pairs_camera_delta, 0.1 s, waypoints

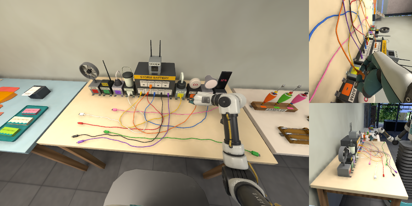R 263 -13 661, 6 -8 100, -100 -5 6, 3, tips 19 34 107, 18 59 108, 7 46 62, -10 43 56, -22 42 51. Base. Camera 582, -1 -68 -74

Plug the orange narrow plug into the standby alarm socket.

position x=-1 y=+0 z=+0 rotation rx=+0.0 ry=+0.1 rz=-0.1 grip=-3 thumb thumb_x=+1 thumb_y=+19 thumb_z=-12 index index_x=+4 index_y=-19 index_z=-13 middle middle_x=+0 middle_y=+0 middle_z=+0 ring ring_x=+0 ring_y=+0 ring_z=+0 little little_x=+0 little_y=+0 little_z=+0 | base forward=+4 left=-25 turn_left=+0.0
